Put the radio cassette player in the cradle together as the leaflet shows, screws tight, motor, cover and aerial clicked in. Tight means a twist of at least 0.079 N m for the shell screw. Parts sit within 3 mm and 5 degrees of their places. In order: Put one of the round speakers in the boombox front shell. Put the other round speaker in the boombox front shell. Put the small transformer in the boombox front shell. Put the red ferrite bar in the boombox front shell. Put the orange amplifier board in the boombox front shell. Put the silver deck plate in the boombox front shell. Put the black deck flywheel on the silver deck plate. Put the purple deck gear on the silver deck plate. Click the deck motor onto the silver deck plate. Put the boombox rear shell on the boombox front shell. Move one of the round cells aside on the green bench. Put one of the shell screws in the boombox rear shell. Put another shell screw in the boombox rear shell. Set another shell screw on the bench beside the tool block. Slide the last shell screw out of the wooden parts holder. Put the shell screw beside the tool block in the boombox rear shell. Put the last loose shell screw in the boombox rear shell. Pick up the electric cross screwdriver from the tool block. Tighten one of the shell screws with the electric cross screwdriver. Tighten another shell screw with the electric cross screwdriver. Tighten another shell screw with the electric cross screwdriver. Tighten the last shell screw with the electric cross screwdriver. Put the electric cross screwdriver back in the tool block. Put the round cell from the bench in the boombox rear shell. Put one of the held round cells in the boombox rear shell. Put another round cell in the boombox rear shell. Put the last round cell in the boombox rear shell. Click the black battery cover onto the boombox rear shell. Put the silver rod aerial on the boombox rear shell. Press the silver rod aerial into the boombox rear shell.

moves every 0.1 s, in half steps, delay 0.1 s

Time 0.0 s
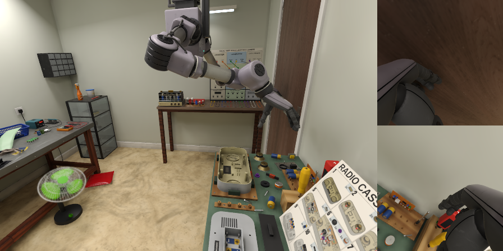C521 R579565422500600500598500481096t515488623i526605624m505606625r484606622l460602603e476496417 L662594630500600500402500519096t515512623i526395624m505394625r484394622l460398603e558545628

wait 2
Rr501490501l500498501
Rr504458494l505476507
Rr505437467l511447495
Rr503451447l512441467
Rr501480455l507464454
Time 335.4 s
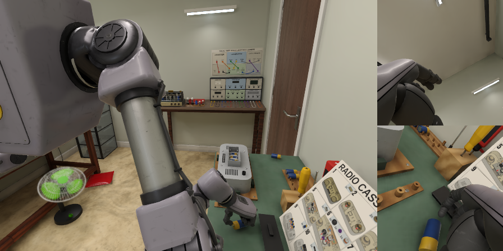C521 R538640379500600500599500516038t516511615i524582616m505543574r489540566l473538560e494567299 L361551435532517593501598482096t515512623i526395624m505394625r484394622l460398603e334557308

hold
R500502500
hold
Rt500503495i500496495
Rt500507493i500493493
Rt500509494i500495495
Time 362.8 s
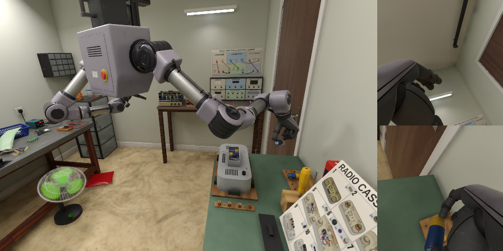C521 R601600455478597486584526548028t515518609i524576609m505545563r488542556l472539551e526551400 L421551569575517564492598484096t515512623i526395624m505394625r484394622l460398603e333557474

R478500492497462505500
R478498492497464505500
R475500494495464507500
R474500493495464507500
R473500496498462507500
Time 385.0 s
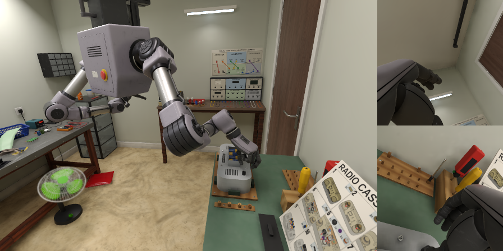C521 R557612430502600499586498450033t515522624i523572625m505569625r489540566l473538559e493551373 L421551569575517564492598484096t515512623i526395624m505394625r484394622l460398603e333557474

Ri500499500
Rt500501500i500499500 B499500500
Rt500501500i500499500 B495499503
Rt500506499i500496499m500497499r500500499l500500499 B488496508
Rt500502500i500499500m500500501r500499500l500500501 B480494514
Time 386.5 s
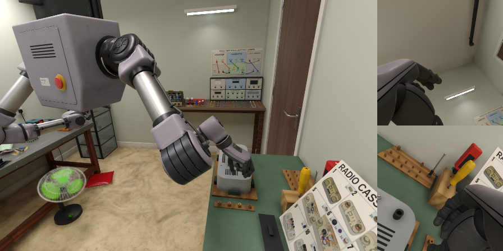C521 R544612413502600499596498473028t515525624i522569625m505569625r489540566l473538560e495552344 L377551514557517581496598482096t515512623i526395624m505394625r484394622l460398603e316557405

B431478547
B433478547
B436480545
B442482540
B446483537
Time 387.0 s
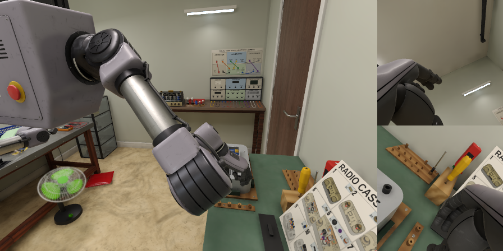C521 R537612399502600500600498491028t515525624i522569625m505569625r489540566l473538560e503551320 L355551468541517590499598482096t515512623i526395624m505394625r484394622l460398603e315557344

B452485533
B458487529
B465489524
B473492519
B482495512
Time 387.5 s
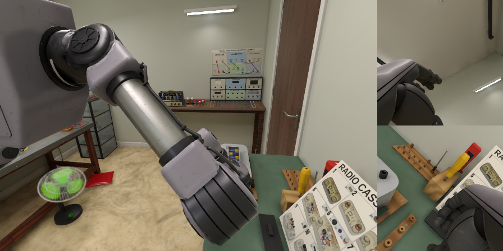C521 R535612391502600500600498500028t515525624i522569625m505569625r489540566l473538560e508551310 L347551442532517593501598482096t515512623i526395624m505394625r484394622l460398603e319557318

B491498506
hold
hold
hold
hold
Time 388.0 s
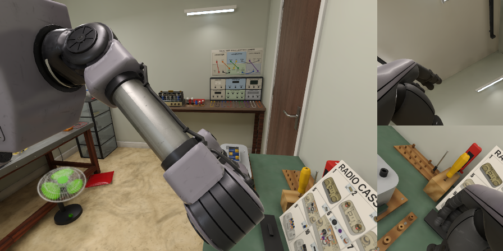C521 R535612391502600500600498502028t515525624i522569625m505569625r489540566l473538560e509551308 L346550438531516594501598482096t515512623i526395624m505394625r484394622l460398603e320557311

hold
hold
R510508490500502500500
R521518478500506500500
R539532459499510498500
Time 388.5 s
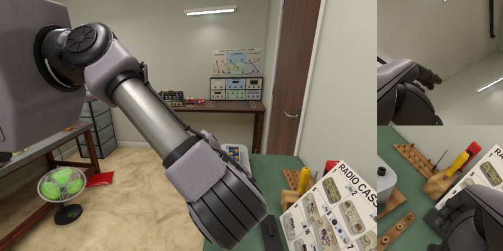C521 R536613389502600500600498501028t515525624i522569625m505569625r489540566l473538560e510550308 L346550438531517594501598482096t515512623i526395624m505394625r484394622l460398603e320557311

R552544443500514497500
R562552433500518497500
R565552433500518497500
R553544445500516497500
R544536452499512498500
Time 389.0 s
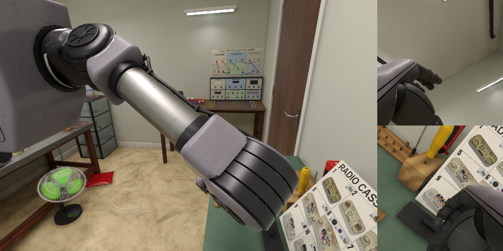C521 R552626372505600500599495486028t515525624i522569625m505569625r489540566l473538560e517538305 L346551438531517594501598482096t515512623i526395624m505394625r484394622l460398603e320557311

R528524468499508498500
R518514481499506498500
R508506491
hold
hold
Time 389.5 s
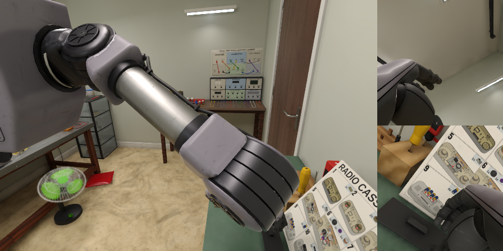C521 R556630367505600499598495481028t515525624i522569625m505569625r489540566l473538560e517538304 L346551438531517594501598482096t515512623i526395624m505394625r484394622l460398603e320557311

hold
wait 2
R508506507
R514514514
R520522522
R526530526
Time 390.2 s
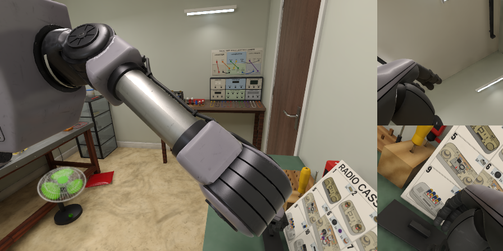C521 R558632369505600498598495481028t515525624i522569625m505569625r489540566l473538560e516541305 L346551438531517594501598482096t515512623i526395624m505394625r484394622l460398603e320557311

R523532523502500499500
R515530516
R505524506
R501518502
R500510500
